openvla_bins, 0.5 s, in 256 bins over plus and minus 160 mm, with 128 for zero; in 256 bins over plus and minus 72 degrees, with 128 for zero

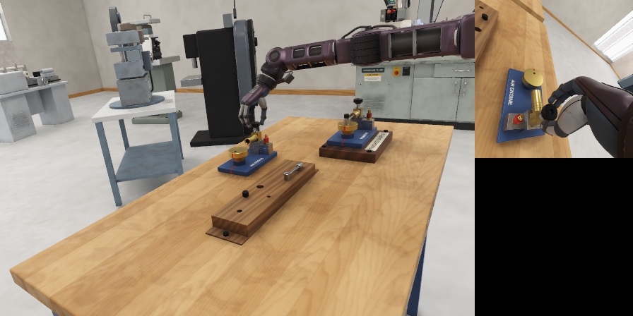R 55 -109 1034, 9 93 35, -93 20 -31, 31, tips 12 18 104, 20 61 105, 5 62 106, -8 34 55, -18 33 50. Camera 379, -10 -93 -35

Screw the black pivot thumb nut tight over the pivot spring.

128 128 128 132 161 140 68 128 129 128 128 123 128 128 122 127 128 128 128 128 128 128
